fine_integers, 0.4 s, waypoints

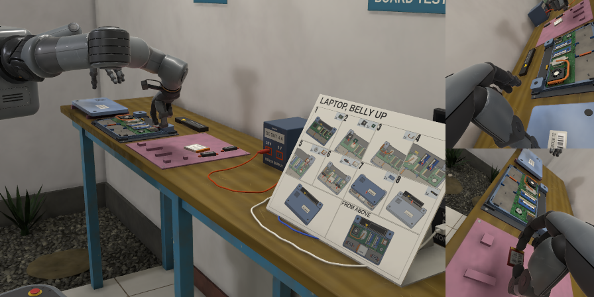R 469 -233 66, -2 2 -100, 36 93 1, 12, tips 17 26 108, 26 64 109, 6 45 65, -13 42 58. L 590 319 124, 11 -24 -97, -38 89 -26, 96, tips 17 13 122, 29 -106 123, 6 -107 125, -18 -107 121. Base. Camera -518 -1682 490, 63 73 -27, 76 -65 0
46888,-23325,6578,-5707,-30639,-245,1201,1684,2618,10791,2554,6447,10923,560,4491,6531,-1346,4219,5843,59002,31902,12381,-6154,29916,-3944,9600,1694,1267,12195,2906,-10599,12348,560,-10692,12459,-1799,-10700,12100,0,0,0

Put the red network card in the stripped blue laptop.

53313,-10530,5822,-6465,-30457,-701,0,1741,2868,10652,2554,6027,10766,560,4448,6554,-1335,4223,5834,58993,31932,12372,-6152,29919,-3962,9600,1694,1267,12195,2906,-10599,12348,560,-10692,12459,-1799,-10700,12100,2,-1,1
